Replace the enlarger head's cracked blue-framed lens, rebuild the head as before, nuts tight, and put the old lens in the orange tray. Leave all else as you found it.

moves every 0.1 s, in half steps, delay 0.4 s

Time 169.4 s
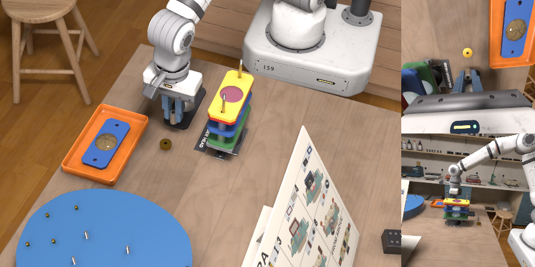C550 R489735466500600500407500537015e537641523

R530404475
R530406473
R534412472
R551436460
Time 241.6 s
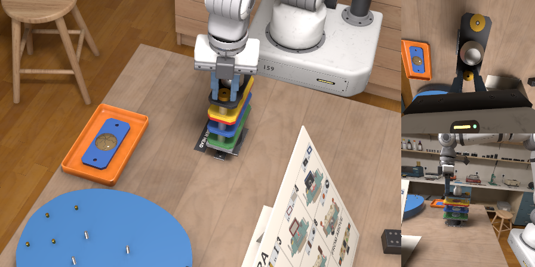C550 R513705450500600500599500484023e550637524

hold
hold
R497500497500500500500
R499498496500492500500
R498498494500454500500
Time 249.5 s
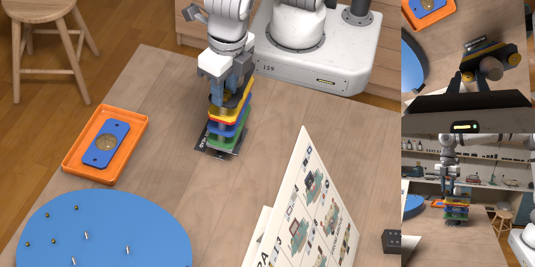C550 R513705450500600500554500584033e550637523

R496500495498386501500
R496500495501386502500
R496500495501386502500
R499500496500388500500
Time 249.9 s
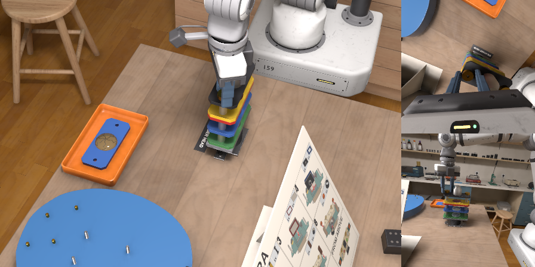C550 R513705450500600500473500596033e549637523

R499498496500388500500
R496498495500386500500
R496500495500386500500
R497500497500386500500
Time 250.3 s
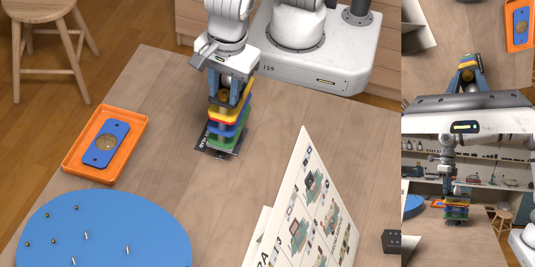C550 R513705450500600500415500553033e550637523

R499500496499386502500
R498500494499388502500
R496500495500388500500
R496500495500386500500
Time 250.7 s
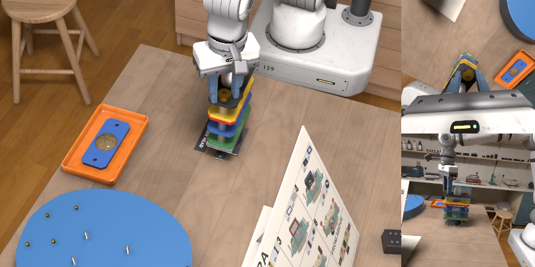C550 R513705450500600500408500461033e549637523

R497500497500386500500
R499498496500386500500
R498498494500394500467
R496500495498434501500
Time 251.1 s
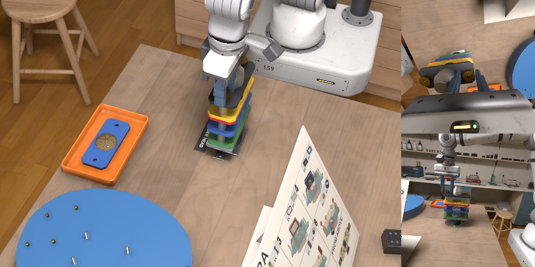C550 R513705450500600500467500405033e549637523

R497500497498476501500
hold
hold
hold
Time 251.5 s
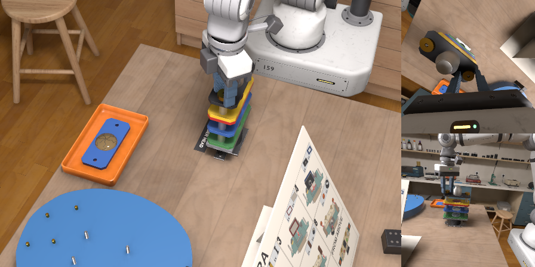C550 R513705450500600500548500412033e549637523

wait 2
R497500497502548499500
R497500497502596499500
R497500497502614499500
R497500497502612499500
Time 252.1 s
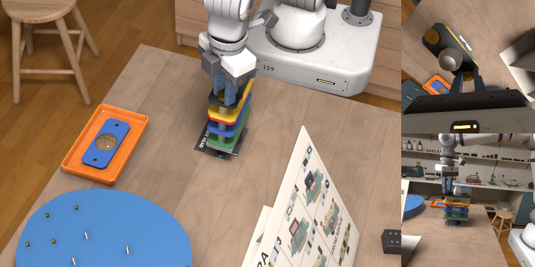C550 R513705450500600499557500418023e550637524

R497500497501612498500
R497500497501614498500
R497500497501614498500
R497500497502614499500
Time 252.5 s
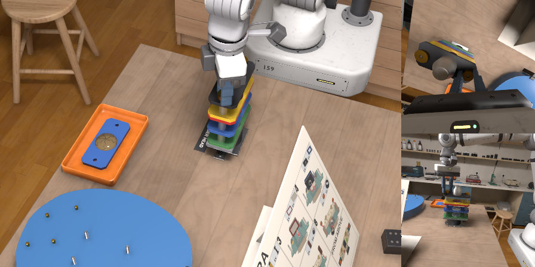C550 R513705450500600500516500401023e550637523

R497500497502614499500
R497500497501614498500
R497500497501614498500
R497500497501614498500
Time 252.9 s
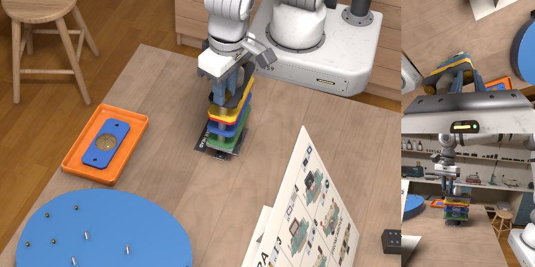C550 R513705450500600500429500430023e550637523

R497500497501612498500
R497498497501612498500
R497498497501614498500
R497500497499614498500
